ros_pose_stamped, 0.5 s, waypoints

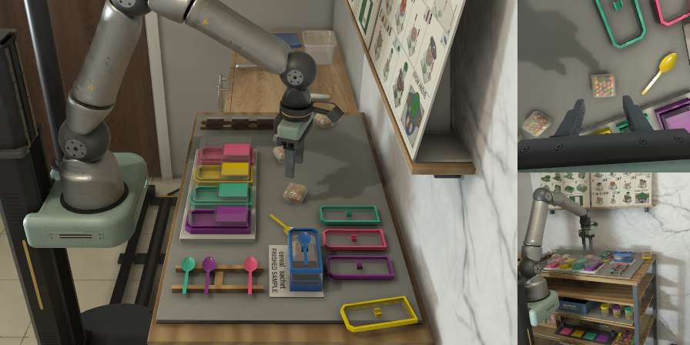R 524 -90 99, -1 0 -100, -34 -94 0, 55. Base. Camera 458 -1236 799, -1 85 -53, 100 1 0
pose: {position: {x: 0.5244, y: -0.0897, z: 0.0990}, orientation: {x: -0.985, y: 0.171, z: 0.004, w: 0.001}}
gripper: {position: 0.0546}
base: {forward: 0.0000, left: 0.0000, turn_left: 0.000}

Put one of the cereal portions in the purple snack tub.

pose: {position: {x: 0.5295, y: -0.0913, z: 0.0473}, orientation: {x: -0.984, y: 0.176, z: -0.001, w: -0.002}}
base: {forward: 0.0001, left: 0.0000, turn_left: 0.000}
